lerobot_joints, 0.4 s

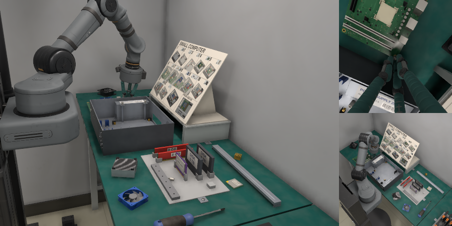R joints -73 42 41 101 3 46 27, 411 385 36, -10 13 -99, 35 93 9, 12. Torso joints 719. Base. Camera 102 -867 491, 37 86 -35, 93 -37 5
{"j1.pos": -72.8, "j2.pos": 42.4, "j3.pos": 41.0, "j4.pos": 101.2, "j5.pos": 2.9, "j6.pos": 46.0, "j7.pos": 27.0, "grip.pos": 9, "t1.pos": 718.7, "forward.pos": 0.0, "left.pos": 0.0, "turn_left.pos": 0.0}

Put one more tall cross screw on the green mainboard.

{"j1.pos": -72.8, "j2.pos": 42.4, "j3.pos": 41.4, "j4.pos": 101.2, "j5.pos": 3.1, "j6.pos": 45.7, "j7.pos": 27.0, "grip.pos": 7, "t1.pos": 718.7, "forward.pos": 0.0, "left.pos": 0.1, "turn_left.pos": 0.0}
